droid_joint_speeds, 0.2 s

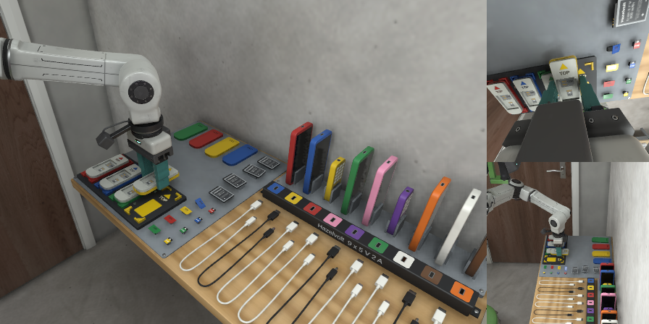R joints -78 75 106 104 -71 -78 -31, 703 154 51, 1 0 -100, 0 -100 0, 44. Torso joints 509. Base. Camera 364 -412 544, 61 54 -58, 67 -74 2

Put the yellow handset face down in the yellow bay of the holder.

[-0.08, -0.08, 0.13, 0.40, 0.20, -0.05, -0.36, 0.57, 0.000, 0.000, 0.000, 0.00]
